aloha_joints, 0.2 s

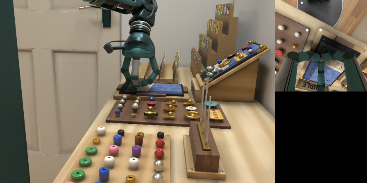R joints -10 -8 85 -27 -106 -43, 265 -17 24, 0 0 -100, 60 80 0, 8, tips 0 -12 136, 11 6 136, -11 6 136. Torso joints 827. Base. Camera -111 -777 248, 42 86 -27, 90 -44 2
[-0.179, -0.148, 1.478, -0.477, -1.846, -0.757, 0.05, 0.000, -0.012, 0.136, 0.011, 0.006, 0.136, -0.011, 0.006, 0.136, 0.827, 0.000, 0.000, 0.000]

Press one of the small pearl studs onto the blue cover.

[-0.167, -0.144, 1.464, -0.474, -1.832, -0.766, 0.00, 0.000, -0.010, 0.134, 0.007, 0.004, 0.133, -0.007, 0.004, 0.133, 0.827, 0.000, 0.000, 0.000]
